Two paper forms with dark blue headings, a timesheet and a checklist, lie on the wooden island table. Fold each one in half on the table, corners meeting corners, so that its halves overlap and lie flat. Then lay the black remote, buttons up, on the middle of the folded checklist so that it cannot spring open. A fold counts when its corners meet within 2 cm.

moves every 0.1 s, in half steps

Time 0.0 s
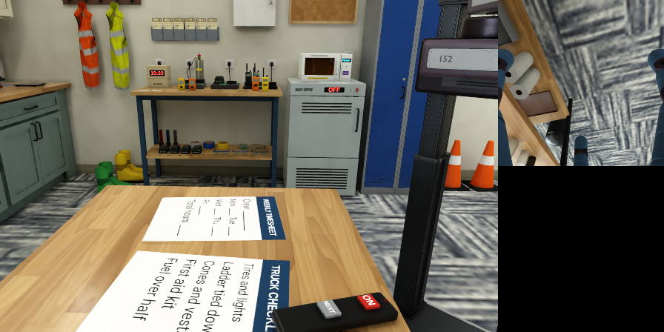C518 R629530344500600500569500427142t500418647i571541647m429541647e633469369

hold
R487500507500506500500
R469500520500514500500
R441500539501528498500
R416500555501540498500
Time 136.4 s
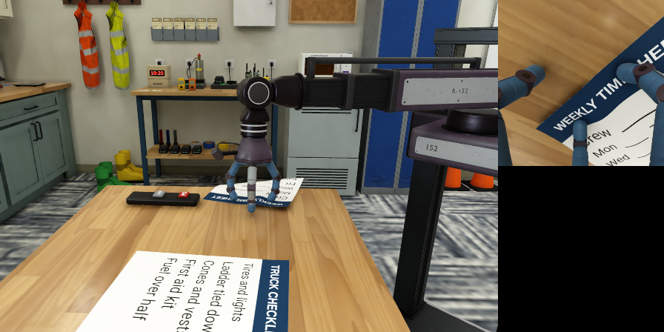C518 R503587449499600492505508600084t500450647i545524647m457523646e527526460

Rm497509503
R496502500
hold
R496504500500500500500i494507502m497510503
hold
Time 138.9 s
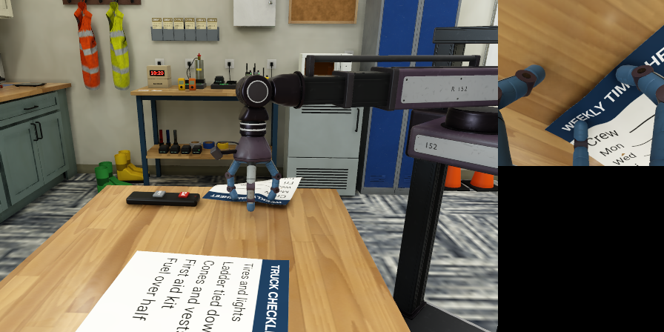C518 R502586449500600491506509599084t500450647i543525647m457525647e527524460

R500500500
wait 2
Ri513507500m487507500
Ri509505501m492505501
Ri508505501m492504501
Ri505503501m495503501
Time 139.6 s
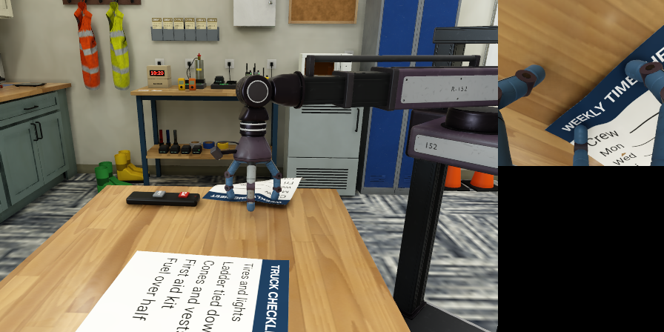C518 R502586449500600491506509599098t500450647i552530648m448530648e527524460

Ri505503501m495503501
Ri506503500m495503500
Ri506503500m495503500
Ri506503500m495503500
Ri505503500m495503500
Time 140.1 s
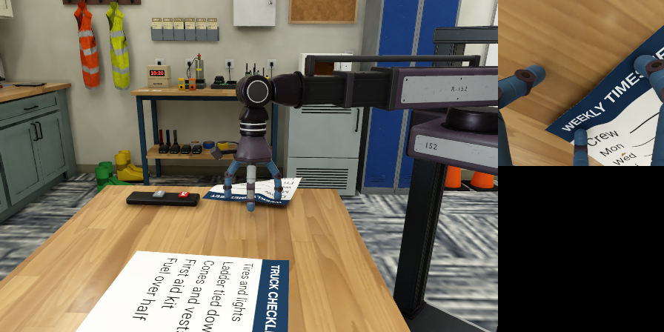C518 R502586449500600491506509599110t500450647i561535648m440535648e527524460

Ri505503500m495503500
Ri505503499m495503499
Ri506503499m495503499
Ri506503499m495503499
Rm495503499
hold
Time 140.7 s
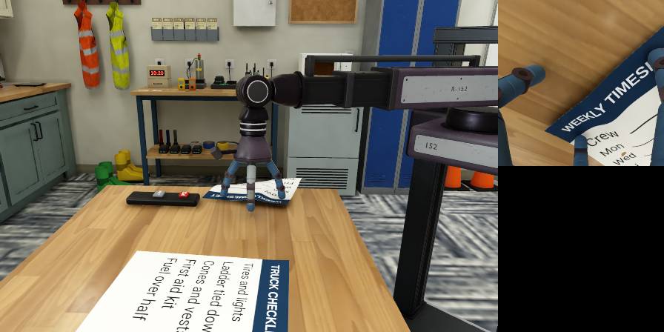C518 R502586449500600491506509599127t500450647i571541647m429541647e527524460

R500502500
hold
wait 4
R500502500
hold
hold
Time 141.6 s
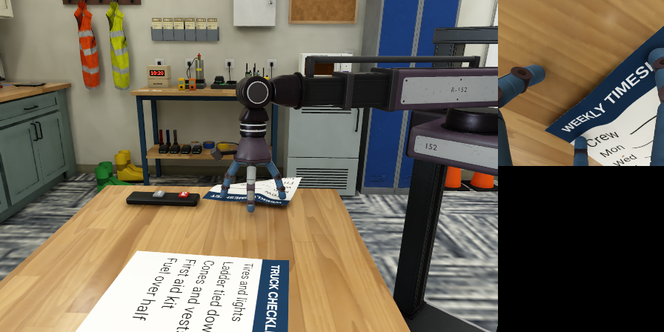C518 R502586449500600491506509599127t500450647i572541647m429541647e527525460

hold
hold
hold
hold
R500502500
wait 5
R500502500
hold
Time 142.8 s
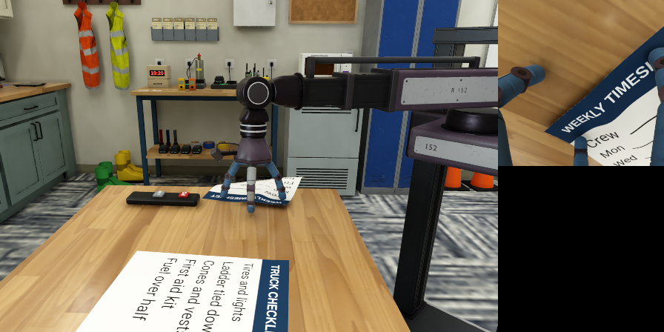C518 R502587449499600491506509599128t500450647i572541647m428541647e527525460

Ri499500500
Rm501500500
hold
Rm502500500
hold
Rm501500500
hold
R503500499
R511500497
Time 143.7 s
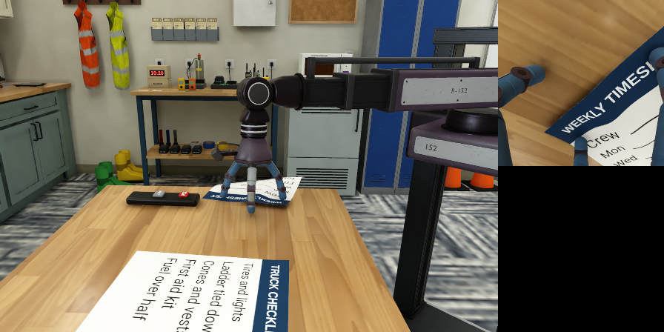C518 R503587449499600492506508600128t500450647i573541646m429541646e527525460

R521500491
R533500486
R538500479498498499500m500499501
R539500473498496499500
R535500469498492499500
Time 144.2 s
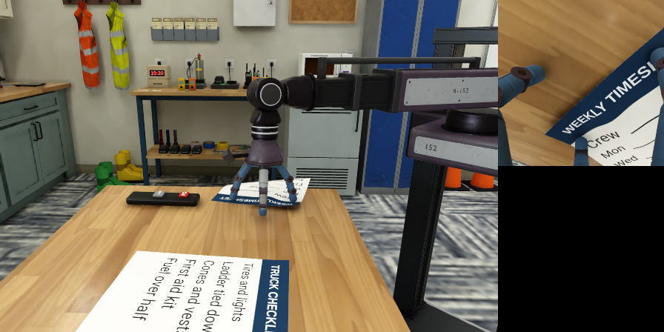C518 R510587445500600492504508600129t500450647i573542646m429542646e533525458

R532500465498490499500
R530500464498488499500
R530500464498488499500
R527500467497488501500
R521500473
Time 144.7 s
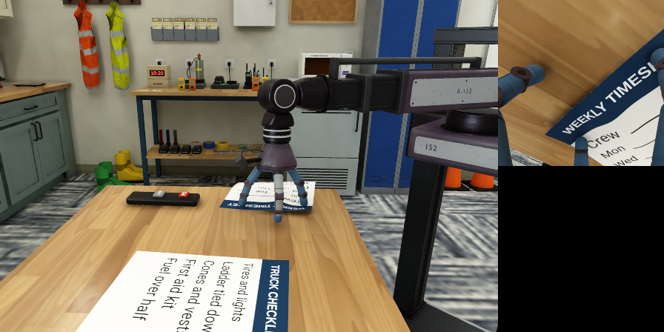C518 R516587438500600492495508600129t500450647i573542646m428542646e539525452

R514500482498494499500
R507500490m501498501
Rm502496501
Rm501498501
R501500498
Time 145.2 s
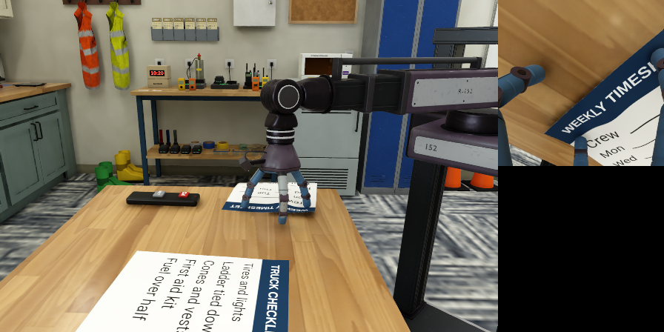C518 R517587436501600492493508599129t500450647i573542646m429541646e540525450

hold
Rm501500500
Rm501499500
R499500497
R495500484497496501500
R491500470497492501500m500499500
